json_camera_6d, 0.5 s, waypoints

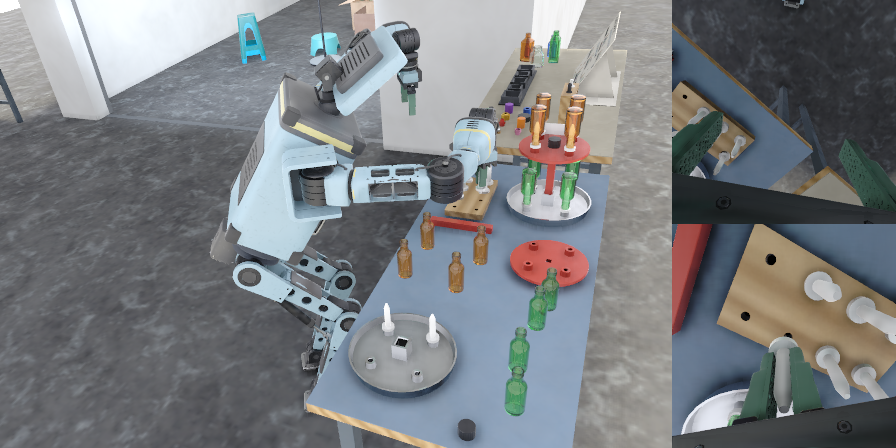R 457 -134 1781, 12 83 54, -27 -50 83, 13. L 238 -391 1853, 11 83 54, -10 -53 84, 110. Base. Camera 995, -11 -83 -54
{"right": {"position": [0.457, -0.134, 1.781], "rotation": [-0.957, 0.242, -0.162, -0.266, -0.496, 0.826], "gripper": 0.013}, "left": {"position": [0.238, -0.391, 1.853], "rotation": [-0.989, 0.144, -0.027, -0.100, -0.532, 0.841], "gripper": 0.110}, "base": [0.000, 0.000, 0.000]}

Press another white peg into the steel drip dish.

{"right": {"position": [0.402, -0.108, 1.688], "rotation": [-0.985, 0.165, -0.051, -0.131, -0.524, 0.841], "gripper": 0.000}, "left": {"position": [0.237, -0.391, 1.853], "rotation": [-0.989, 0.144, -0.027, -0.100, -0.532, 0.841], "gripper": 0.110}, "base": [0.000, 0.000, 0.000]}
